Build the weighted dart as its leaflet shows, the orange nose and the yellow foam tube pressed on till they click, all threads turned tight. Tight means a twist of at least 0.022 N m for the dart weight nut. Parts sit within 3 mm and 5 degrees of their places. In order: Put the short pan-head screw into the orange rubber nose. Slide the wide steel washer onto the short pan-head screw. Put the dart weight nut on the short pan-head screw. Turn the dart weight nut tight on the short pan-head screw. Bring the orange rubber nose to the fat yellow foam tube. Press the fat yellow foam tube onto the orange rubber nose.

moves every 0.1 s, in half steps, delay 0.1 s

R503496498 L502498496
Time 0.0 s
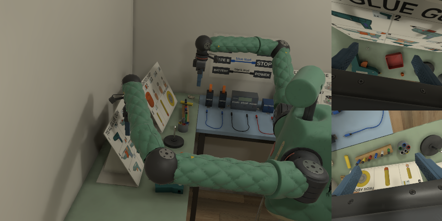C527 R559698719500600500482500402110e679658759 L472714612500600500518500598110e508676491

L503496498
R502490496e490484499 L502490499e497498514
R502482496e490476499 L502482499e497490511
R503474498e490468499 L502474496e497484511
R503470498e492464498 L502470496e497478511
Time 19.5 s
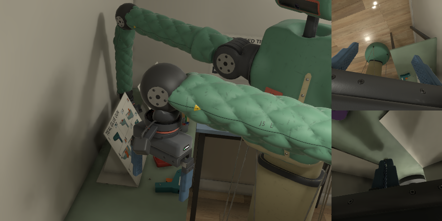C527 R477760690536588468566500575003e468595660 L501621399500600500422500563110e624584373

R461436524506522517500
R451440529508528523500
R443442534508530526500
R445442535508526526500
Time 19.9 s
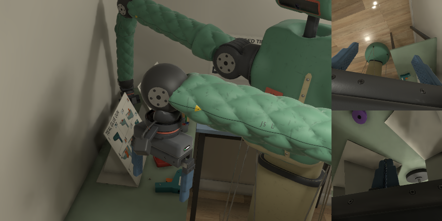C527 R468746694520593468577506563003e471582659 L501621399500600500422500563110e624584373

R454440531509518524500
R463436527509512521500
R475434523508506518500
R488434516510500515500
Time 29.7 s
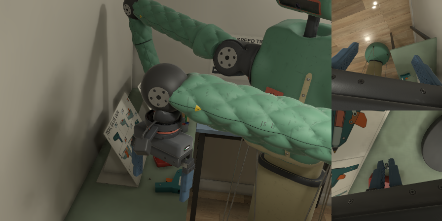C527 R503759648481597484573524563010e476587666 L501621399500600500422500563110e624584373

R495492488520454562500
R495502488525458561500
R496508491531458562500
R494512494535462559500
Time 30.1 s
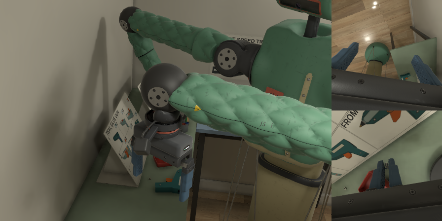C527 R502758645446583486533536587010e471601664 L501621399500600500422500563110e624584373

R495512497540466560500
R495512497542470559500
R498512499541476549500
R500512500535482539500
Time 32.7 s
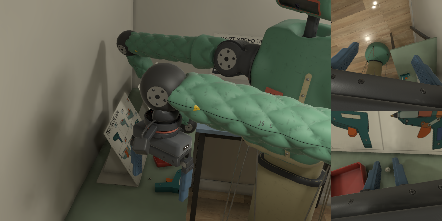C527 R500763645428568487482500598024e469623661 L501621399500600500422500563110e624584373

R509498501519468439500
R508500502522470441500
R508502502522472446500
R505504503522474450500
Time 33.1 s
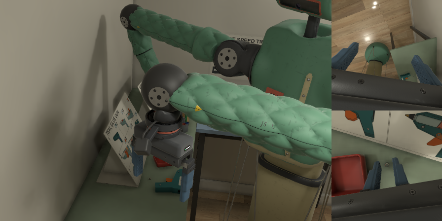C527 R501763645467593487460499592024e472597665 L501621399500600500422500563110e624584373

R503508502519476458500
R504512498514482471500
R504510498509490484500
R504504500504496493500
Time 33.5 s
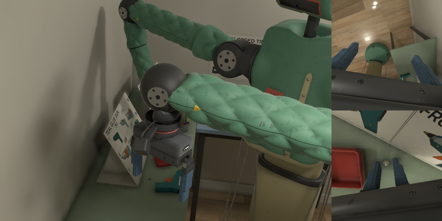C527 R502765645497600498445500584024e470590662 L501621399500600500422500563110e624584373

hold
hold
hold
R503496502
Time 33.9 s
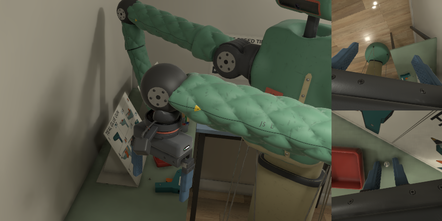C527 R502766645500600500444500583024e469591660 L501621399500600500422500563110e624584373

R503496502500500500476
hold
hold
hold
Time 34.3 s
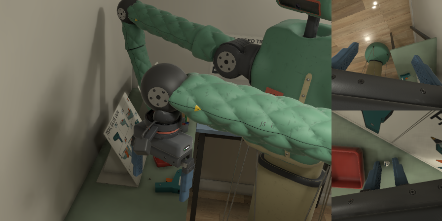C527 R502766645500600500444501583015e469591660 L501621399500600500422500563110e624584373

R505492503
R506468501500496500500
R512444500500488500500
R540436495500466500500
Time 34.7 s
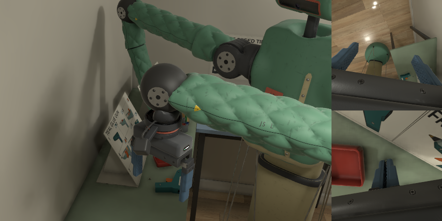C527 R502763645500600499443501582003e470588660 L501621399500600500422500563110e624584373

R576444488500442500500
R603466481499424502500
R616488479499418502500
R612510481500424500500
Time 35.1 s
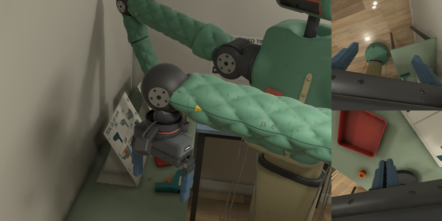C527 R516752642500600500416500554003e468583657 L501621399500600500422500563110e624584373

R594524485500436500500
R559532490500460500500
R528534495
R510522499501498498500
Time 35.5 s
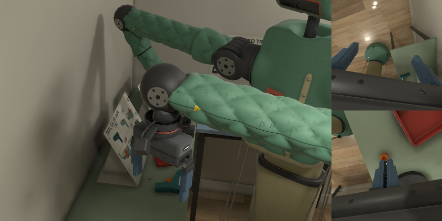C527 R535757639500600500401500511003e466600658 L501621399500600500422500563110e624584373

hold
R503496499500500500500
hold
R502498501
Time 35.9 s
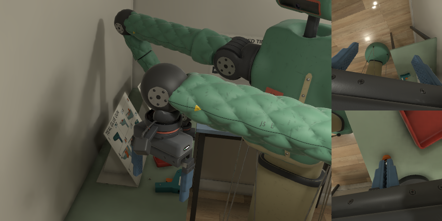C527 R536760638500600500400500510003e466603659 L501621399500600500422500563110e624584373

hold
hold
R503500502
R503504502
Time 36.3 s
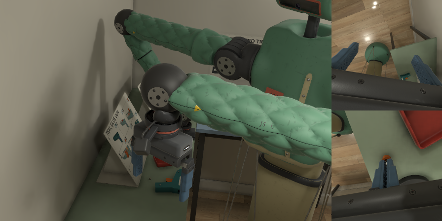C527 R536760638500600500400500510003e466603659 L501621399500600500422500563110e624584373

R502506501
R502508501
R502508501
R502508501
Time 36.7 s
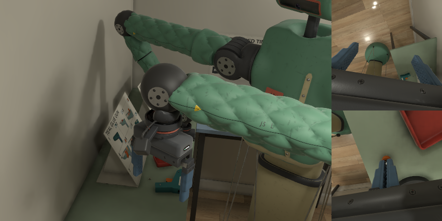C527 R536762639500600500400500510003e467605659 L501621399500600500422500563110e624584373

R502510501
R502514501
R502514501
R502516501
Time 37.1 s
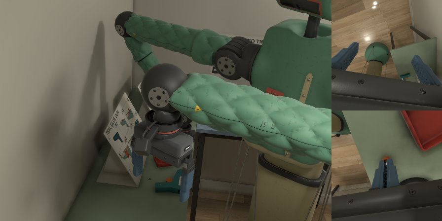C527 R536763638500600500400500510003e467606659 L501621399500600500422500563110e624584373

hold
hold
R502508501
R502500501500498500521
hold
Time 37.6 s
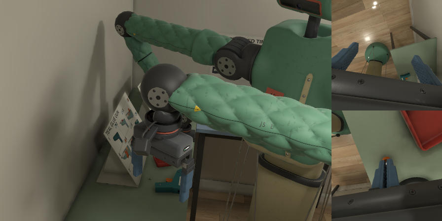C527 R536763638500600500400500510003e467606659 L501621399500600500422500563110e624584373

R502498501
hold
hold
hold
R503476502499502502503
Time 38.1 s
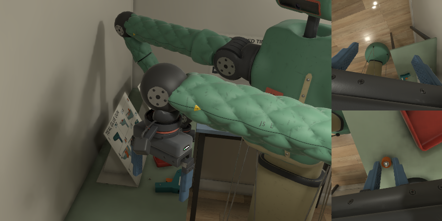C527 R535763638500600500400500509024e467606659 L501621399500600500422500563110e624584373

R502452504499500502500
R493426508498490499500e497412485
R484410516495476497500
R468404528492460498500
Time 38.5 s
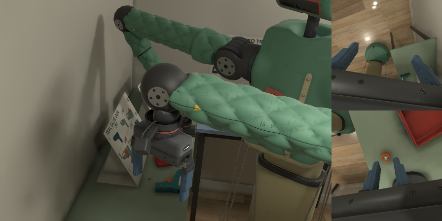C527 R535754639500600499400500506027e466596657 L501621399500600500422500563110e624584373

R456406541492448498500
R443410550495442501500
R441418554495440504500
R435418557497438505500
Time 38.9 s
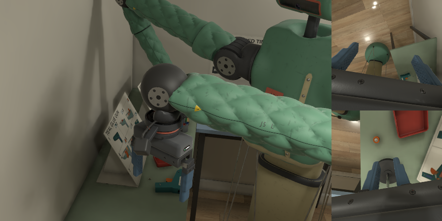C527 R525734647502600495404501471027e468567649 L501621399500600500422500563110e624584373

R437422558500440507500e540390470
R435426562499440509500e544400475
R434428563500440507500e541414473
R434432566503440506500e525432461
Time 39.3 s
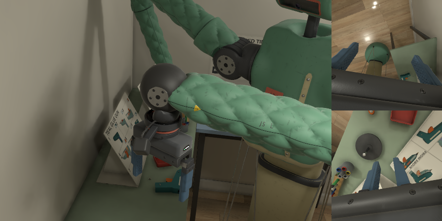C527 R510717659500600494428496431027e476543642 L501621399500600500422500563110e624584373

R433434568504440505500e504452449
R431440571503438502500e486472441
R432446574503440502500e476488445
R432452578501440503500
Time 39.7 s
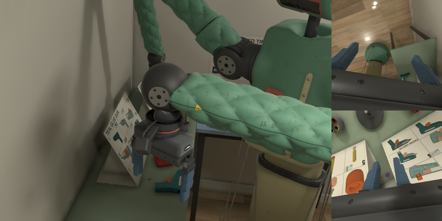C527 R495703674499600496466496406027e479532633 L501621399500600500422500563110e624584373

R430458582499438502500
R433468581496438502500
R436480576494438503500
R440498572491440504500
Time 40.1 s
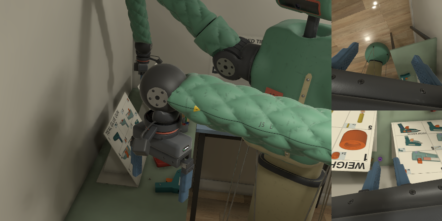C527 R479694691500600495512495401027e475533628 L500621399500600500422500563110e624584373

R445516563488444505500
R452532555486448504500
R465542545488454505500
R481540528491466504500
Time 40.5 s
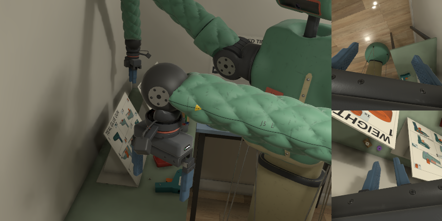C527 R466697705501599486552487416027e473543638 L501621399500600500422500563110e624584373

R492530514494478503500
R499514506
R503502502500496500500
hold
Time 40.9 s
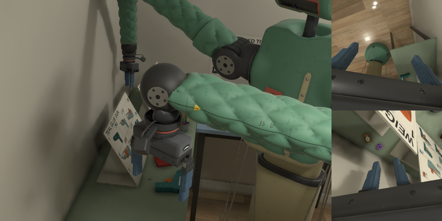C527 R463705709503598481567484428027e473550645 L501621399500600500422500563110e625584373

hold
R499520509498492503500
R495542520494484506500
R493556533494480510500
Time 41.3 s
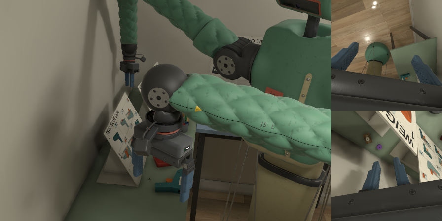C527 R463706710503598481569484430027e473552646 L501621399500600500422500563110e624584373

R490558538496482511500
R492558534498484511500
R494552527501486510500
R500550516500484507500
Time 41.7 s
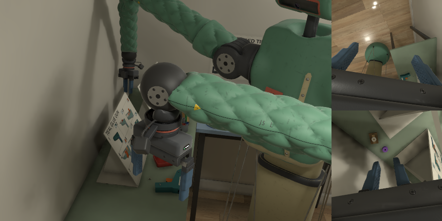C527 R460719717499597477579487441027e474565655 L501621400500600500422500563110e624584373

R504550509500484504500
R507554504499490502500
R506556501500496500500
R507560495500504500500
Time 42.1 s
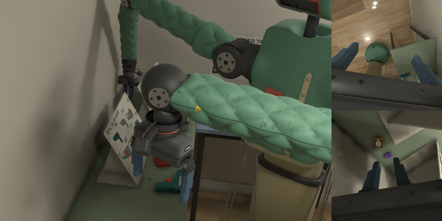C527 R460731719498597476585489449027e473576660 L501621399500600500422500563110e625584373

R506560490502514501500
R496560486506534501500
R485558489511548502500
R476552493512546507500
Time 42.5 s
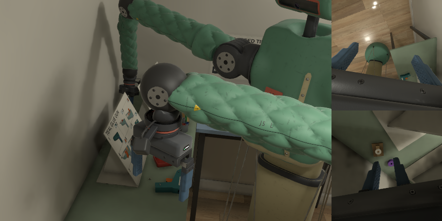C527 R460745718495598478579490439027e471586661 L501621399500600500422500563110e624584373

R470546499512536511500
R481542501508522509500
R496536502
R501518503
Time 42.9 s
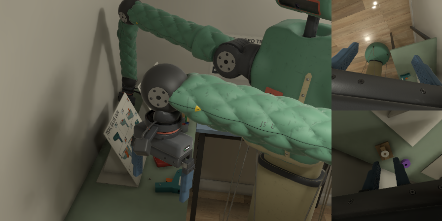C527 R454756717486598488560499420027e471592662 L501621399500600500422500563110e624584373

hold
R504496500
hold
hold
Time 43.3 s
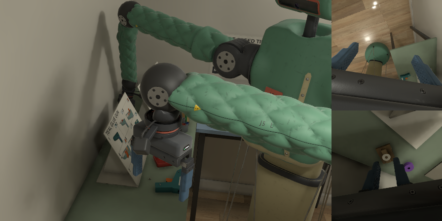C527 R454759717485598489559500419027e470595662 L501621399500600500422500563110e624584373

hold
R502510501
R500522500
R503524499
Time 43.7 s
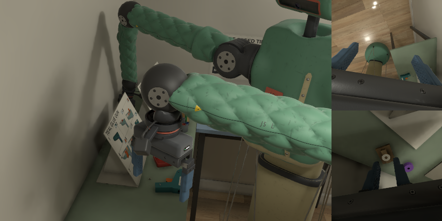C527 R454760717485598489559500419027e470596662 L501621399500600500422500563110e624584373

R504518500
R504510500
hold
hold
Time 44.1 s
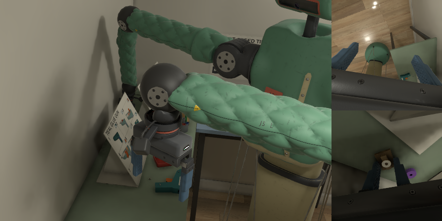C527 R454765717485598489559500419027e470600663 L501621399500600500422500563110e624584373

hold
R502494501
R502494501500500500472
hold
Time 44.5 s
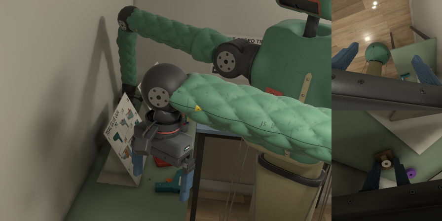C527 R454764717485598489559500419027e470600663 L501621399500600500422500563110e624584373

hold
hold
R504494500
R504476500
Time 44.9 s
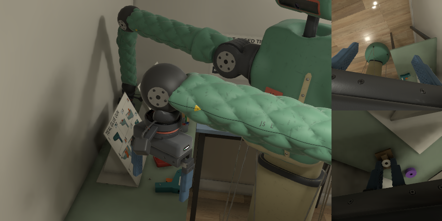C527 R454764717485598489559500419017e470600663 L501621399500600500422500563110e624584373

R503456499
R509444501498494499500
R517440498495484497500
R523436500490470494500e506460497
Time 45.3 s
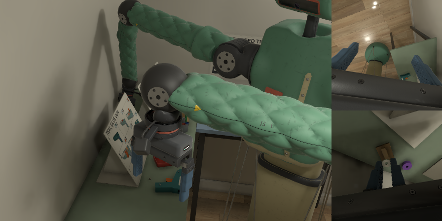C527 R455755717486598488562499421017e470593662 L501621399500600500422500563110e625584373

R528434500488460493500
R523430504489458496500
R515428506489460498500
R506430506493474500500
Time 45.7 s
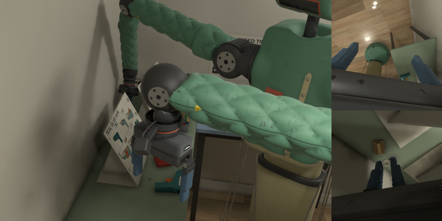C527 R459741717494597478581491442017e472583661 L501621399500600500422500563110e624584373

R502430504496490500500
R503432499498504499500
R505434496499512497500
R508432491500516496500
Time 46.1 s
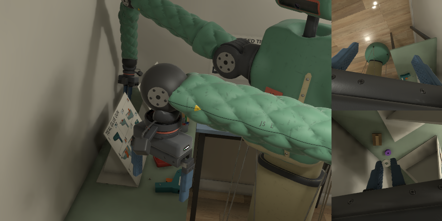C527 R460727718496597475584490447017e473573659 L501621399500600500422500563110e624584373

R508426486503520495500
R511422476505526496500
R515418470506534497500
R521420459509540496500
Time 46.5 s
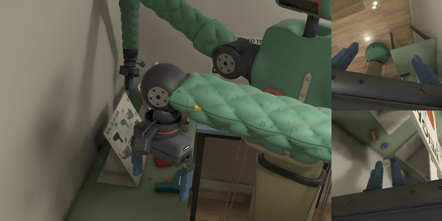C527 R461711714495598479573489432017e475558653 L501621399500600500422500563110e624584373

R531426451511546497500
R536438445511550497500
R544454444508552498500
R550472441506556497500
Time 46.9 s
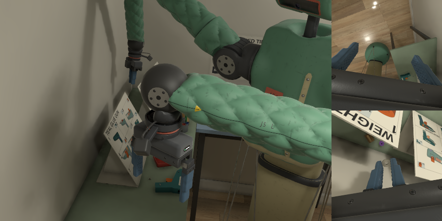C527 R467697703492599490544494410017e478540640 L501621399500600500422500563110e624584373

R556486438504562498500
R566500429501574498500
R574512423498582499500
R578524420496586500500
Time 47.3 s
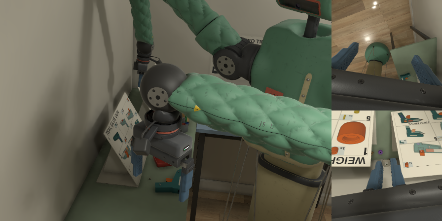C527 R480695688490599497494497400017e480530633 L501621399500600500422500563110e624584373

R578536420492588502500
R573546424492590502500
R567552432492590502500
R565560438493592500500
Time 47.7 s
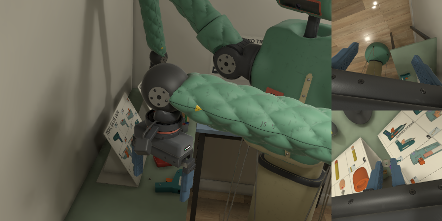C527 R495704672487599500434492426017e486529639 L501621399500600500422500563110e624584373

R561564445495590497500
R561568450496590495500
R561570454499590495500
R563570458500590493500
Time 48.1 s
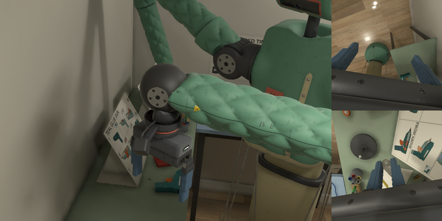C527 R508719660491600504401492485017e479542645 L500621399500600500422500563110e624584373

R564568456501590491500
R568566454503588490500
R572568451505588487500
R570570450508584486500
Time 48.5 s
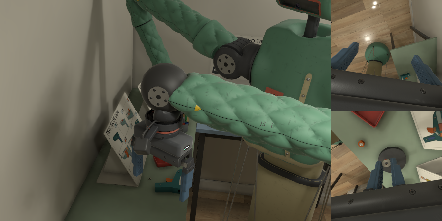C527 R522734650503600508414498550017e472562652 L501621399500600500422500563110e624584373

R567576448511578485500
R556580458509556489500
R538576474506530494500
R521558487501512498500
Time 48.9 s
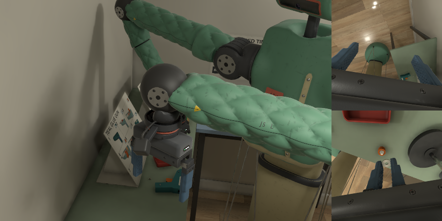C527 R535752640516598509448500585017e467587657 L501621399500600500422500563110e624584373

R512538495500502500500
R507516500
R503504502
hold
